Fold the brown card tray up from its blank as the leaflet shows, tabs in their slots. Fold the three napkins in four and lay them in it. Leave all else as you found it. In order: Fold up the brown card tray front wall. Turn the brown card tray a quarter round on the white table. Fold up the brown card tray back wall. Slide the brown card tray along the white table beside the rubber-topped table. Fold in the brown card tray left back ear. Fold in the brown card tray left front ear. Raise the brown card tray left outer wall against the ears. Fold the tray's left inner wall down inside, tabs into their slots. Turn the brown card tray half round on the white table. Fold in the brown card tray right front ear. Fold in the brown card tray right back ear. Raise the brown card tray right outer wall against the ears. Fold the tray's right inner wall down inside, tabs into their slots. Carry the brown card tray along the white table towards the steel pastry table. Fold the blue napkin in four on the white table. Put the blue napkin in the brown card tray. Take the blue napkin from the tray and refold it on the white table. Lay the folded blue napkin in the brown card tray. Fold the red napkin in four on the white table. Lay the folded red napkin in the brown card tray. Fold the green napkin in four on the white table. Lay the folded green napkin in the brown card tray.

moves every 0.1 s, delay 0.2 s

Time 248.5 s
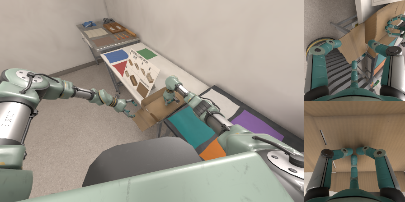C552 R534669377500600501401500490011t500487641i512506642m488506642e566604314 L466653349560579512550452573075t500546647i539478647m461478647e402553305 E490552

L519500535488498498500e538536511
L519501533489498498500e543537509
L517501529491498498500e546536509
L516501525492499498500
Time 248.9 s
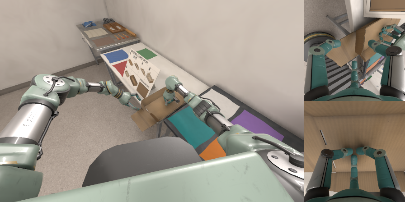C552 R534669377500600501401500490011t500487641i512506642m488506642e566604314 L472653361562578502547461579075t500546647i539477647m461478647e413561309 E490552

L515501521494499499500
L516499517
L515499513e559536495
L511498508e549531493
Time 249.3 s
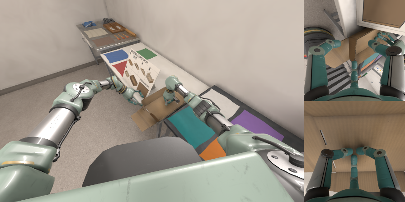C552 R534669377500600501401500490011t500487641i512506642m488506642e566604314 L478653369563577495546468583075t500546647i539477647m461477647e428572311 E490552

L507499503500499500500e535523494
Le514509497
L500498499
hold
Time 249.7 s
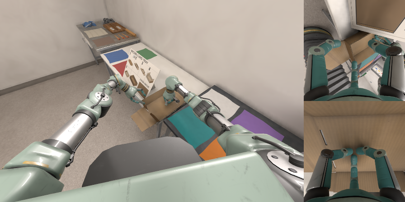C552 R534669377499600501401500490011t500487641i512506642m488506642e566604314 L481653372563577495545469583076t500546647i539477647m460477647e444582310 E490552

hold
hold
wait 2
L499502499502501502500e480486503
L499502497505501503500
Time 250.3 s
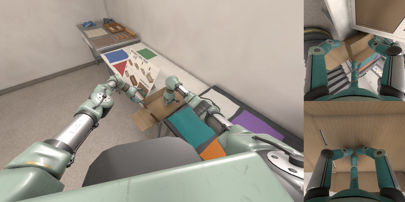C552 R534669377499600501401500490011t500487641i512506642m488506642e566604314 L481653372564577495545468584076t500546647i539477647m460477647e446582309 E490552

L500501495507502504500
L501498494508501503500
L503499493509502504500
L503501493512503506500
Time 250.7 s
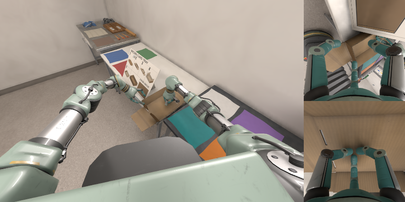C552 R534669377499600501401500490011t500487641i512506642m488506642e566604314 L481654372561579498547466581076t500546647i539477647m460477647e435575311 E490552

L503503492515504508500
L502504492517505510500
L502504492518505510500
L502504492519505510500
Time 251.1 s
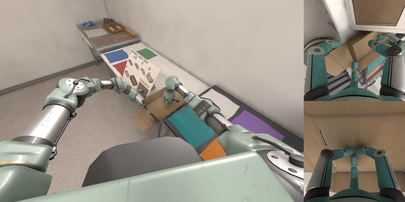C552 R534669377499600501401500490011t500487641i512506642m488506642e566604314 L481655370556583508552458574076t500546647i539477647m460477647e426567312 E490552

L502504492519505510500
L503504494519504510500
L506503497517504509500e522477507
L511502502512503506500e523489506
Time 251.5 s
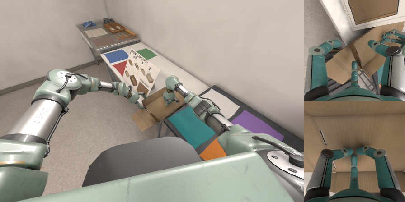C552 R534669377500600501401500490011t500487641i512506642m488506642e566604314 L481656368547585523561450561076t500546647i539477647m460477647e423559312 E490552

L515501506e518502504
L518501508502501501500e515508502
L518500508e515508502
L517499504e514505502
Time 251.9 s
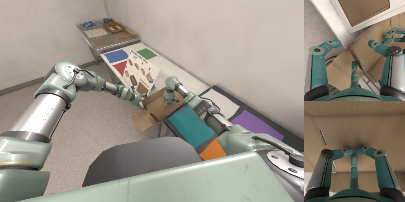C552 R534669377499600501401499490011t500487641i512506642m488506642e566604314 L484657368542585533566447552076t500546647i539477647m460477647e429553314 E490552

L515498499e512501502
L512497495e508497501
L510497492e506496501
L509497490e505495501
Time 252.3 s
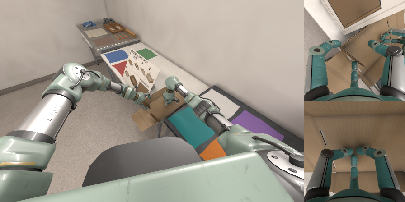C552 R534669377499600501401500490011t500487641i512506642m488506642e566604314 L489657370542585533567447552076t500546647i539477647m460477647e434554315 E490552

L509497489e503497501
L509497490e501497501
L508497491e498499501
L506498493e495501500
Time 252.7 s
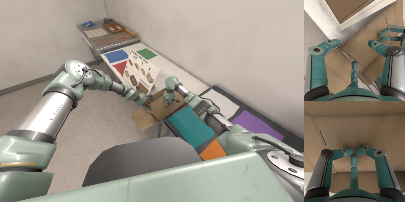C552 R534669377499600501401500490011t500487641i512506642m488506642e566604314 L492657367542585533567447552077t500546647i541477647m460477647e437552315 E490552

L504499494i497502500e494505500
Le494504499
Li496502499
L501499498i495502499
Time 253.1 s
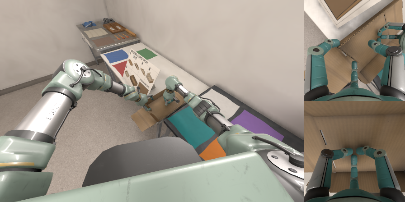C552 R534669377500600501401500490011t500487641i512506642m488506642e566604314 L494656365542585533567447552078t500546647i542476647m460477647e436552315 E490552

hold
hold
Li495502500
L500499498
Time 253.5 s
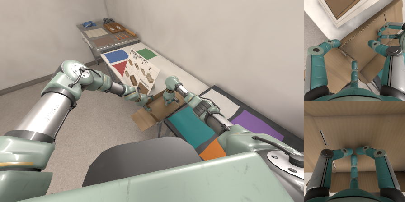C552 R534669377499600501401500490011t500487641i512506642m488506642e566604314 L494656365542585533567447552077t500546647i541476646m460477647e435552315 E490552

L495500500
L490501501
L485502499500500501500
L483502493
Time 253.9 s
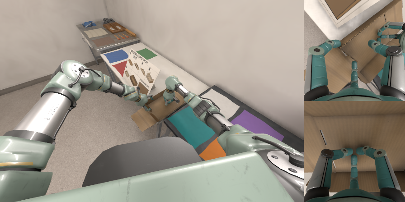C552 R534669377499600501401500490011t500487641i512506642m488506642e566604314 L493656365542584533567447552075t500546647i539477647m460477647e435552315 E490552

L485501486i499500500
L489501480i502499500
L499501474i503499500
L508501471
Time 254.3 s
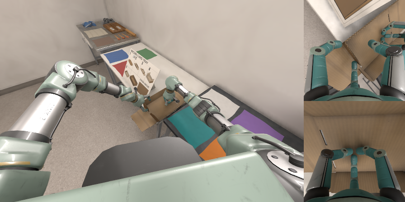C552 R534669377499600501401499490011t500487641i512506642m488506642e566604314 L488657363542585532567447552074t500546647i537478646m460477647e430552315 E490552

L517500468i502499500
L522500466
L525500465
L526500466
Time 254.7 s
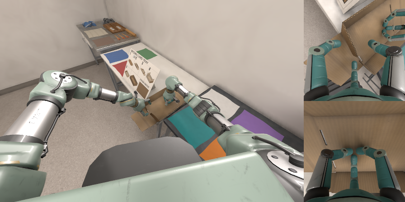C552 R534669377500600501401500490011t500487641i512506642m488506642e566604314 L489657355542585533567447552075t500546647i539477646m460477647e420559312 E490552

L525500469
L524500471
L523500473
L523501475
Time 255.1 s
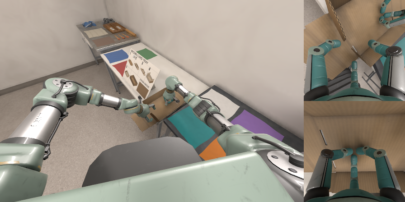C552 R534669377499600501401500490011t500487641i512506642m488506642e566604314 L498657343542585533567447552076t500546647i540477646m460477647e418565310 E490552

L523501479
L523501484
L522500492
L521500499
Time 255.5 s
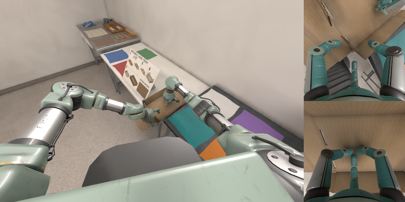C552 R534669377499600501401500490011t500487641i512506642m488506642e566604314 L505657335542585533567447552076t500546647i540477646m460477647e421570310 E490552

L520500506
L516500510
L511498512
L504498512
